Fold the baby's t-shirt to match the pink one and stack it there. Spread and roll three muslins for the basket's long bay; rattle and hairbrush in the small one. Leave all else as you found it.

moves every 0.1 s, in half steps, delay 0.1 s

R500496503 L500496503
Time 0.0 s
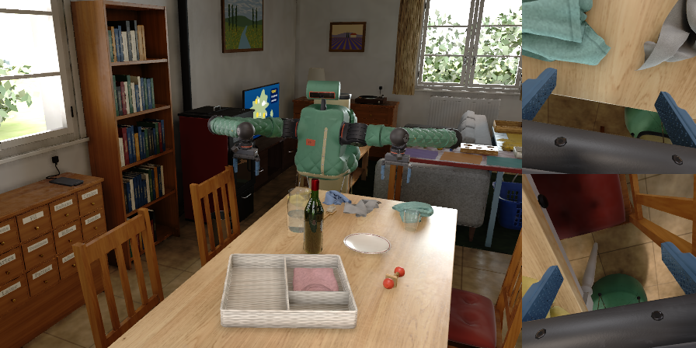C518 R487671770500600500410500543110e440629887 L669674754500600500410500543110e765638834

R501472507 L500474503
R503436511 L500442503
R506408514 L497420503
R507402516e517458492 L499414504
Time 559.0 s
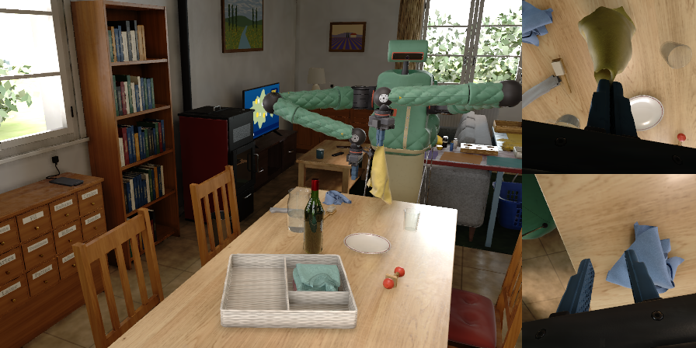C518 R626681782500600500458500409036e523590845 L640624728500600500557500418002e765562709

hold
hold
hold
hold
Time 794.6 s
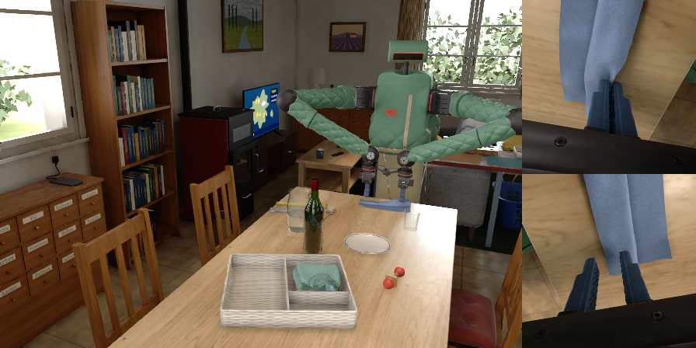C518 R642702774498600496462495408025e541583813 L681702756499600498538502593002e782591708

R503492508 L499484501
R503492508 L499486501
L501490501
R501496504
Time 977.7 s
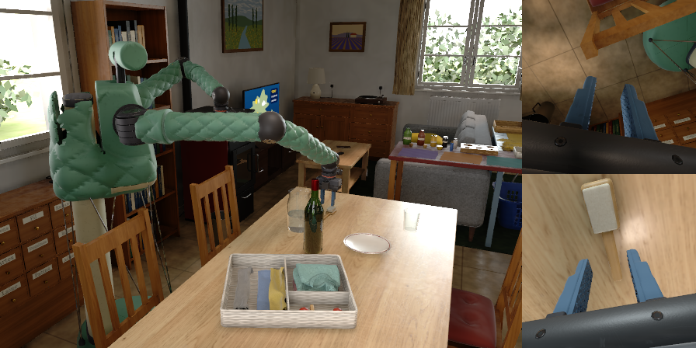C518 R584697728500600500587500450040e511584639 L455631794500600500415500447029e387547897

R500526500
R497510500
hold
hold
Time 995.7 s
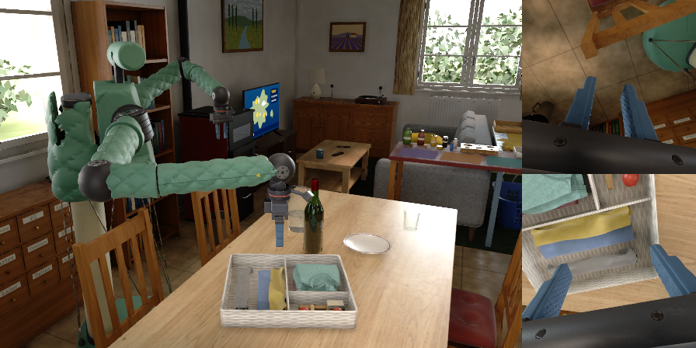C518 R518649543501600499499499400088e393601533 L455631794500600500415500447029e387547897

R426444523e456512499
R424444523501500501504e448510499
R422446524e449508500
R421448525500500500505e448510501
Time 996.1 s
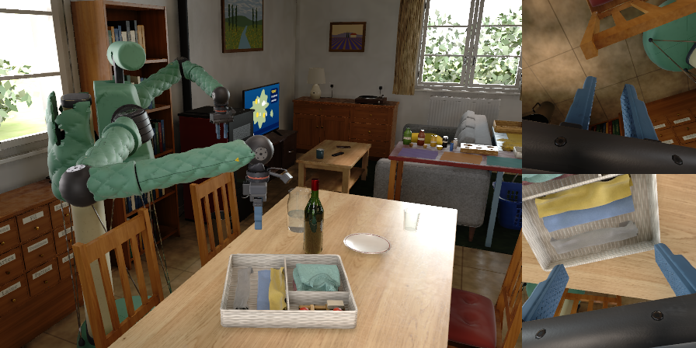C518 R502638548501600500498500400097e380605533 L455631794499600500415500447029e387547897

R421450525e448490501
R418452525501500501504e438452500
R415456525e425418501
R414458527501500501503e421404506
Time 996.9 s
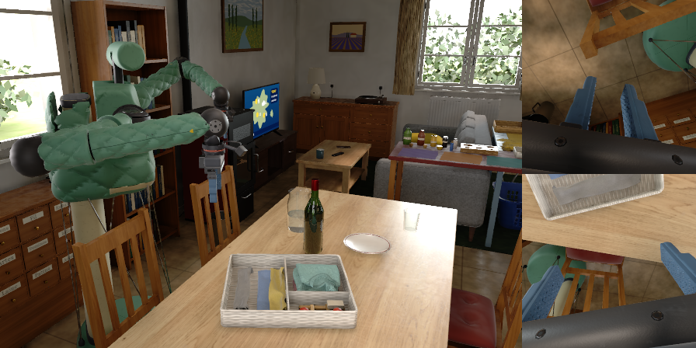C518 R471621558500600500498500400108e349585536 L455631794500600500415500447029e387547897

R486496503
hold
hold
hold
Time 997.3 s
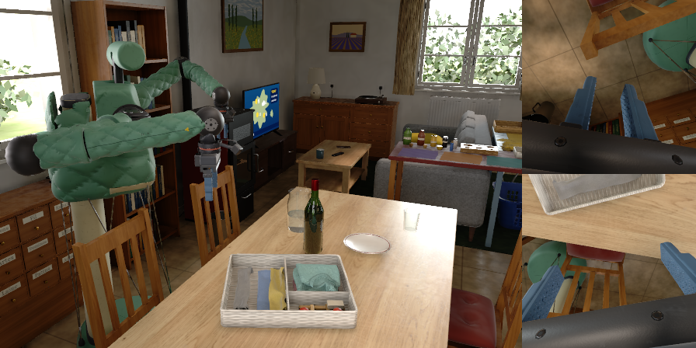C518 R469621558500600500498500400108e345584537 L455631794499600500415500447029e388547897

hold
hold
hold
hold
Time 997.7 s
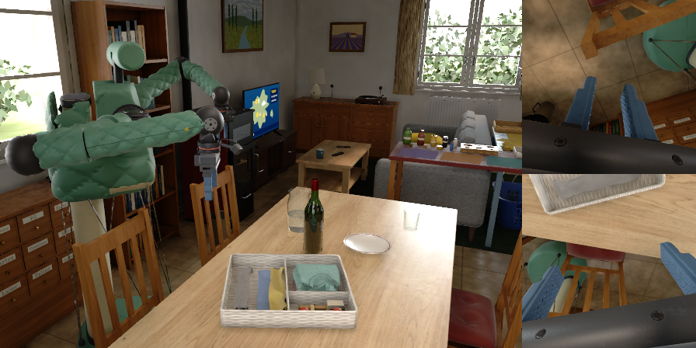C518 R468620559500600500498500400108e345584537 L455631794500600500415500447029e387547897

hold
hold
hold
hold
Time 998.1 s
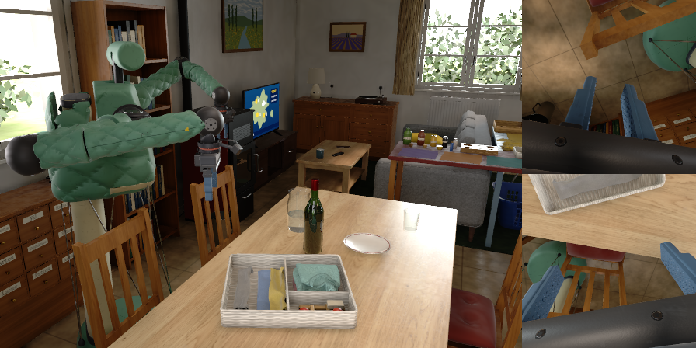C518 R468621559500600500498500400108e345584537 L455631794499600500415500447029e387547897

hold
hold
hold
hold
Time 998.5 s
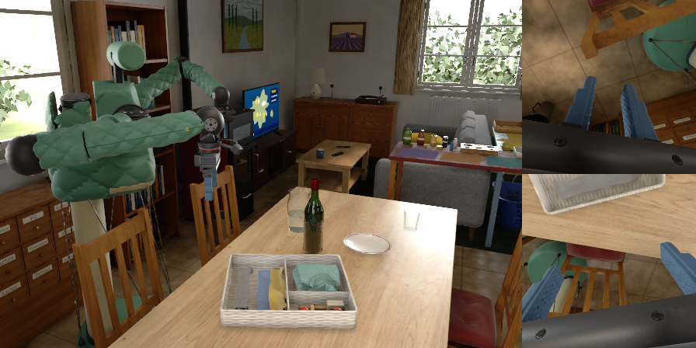C518 R468621559500600500498500400108e345584537 L455631794499600500415500447029e387547897

done
